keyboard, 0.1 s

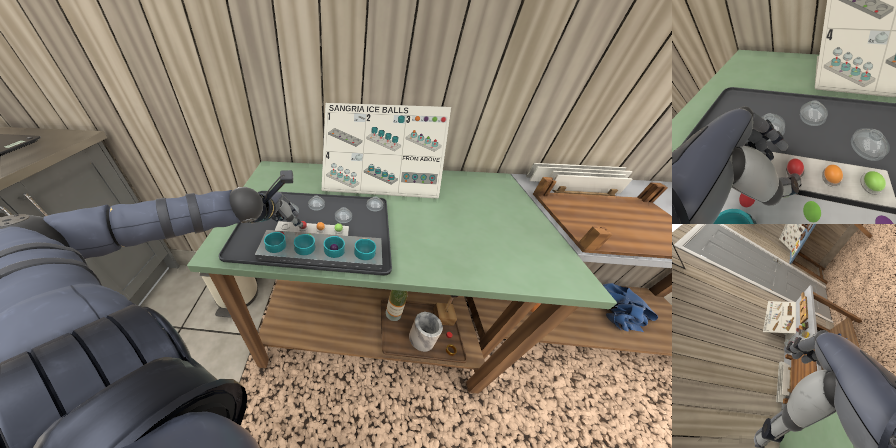R 502 20 23, 13 -7 99, 95 29 -10, 96, tips 15 -12 123, 21 106 124, 4 106 125, -13 107 122, -28 104 102. L -113 461 562, 53 82 21, 37 0 -93, 20, tips 15 -22 124, 15 -72 126, 6 -44 74, -10 -40 66, -21 -39 59. Base. Head 34 41. Camera 515, 0 65 76, 100 0 0

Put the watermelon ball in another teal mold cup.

L> d4 f5 w1 x6 thumb 0 -3 0 index 0 3 0
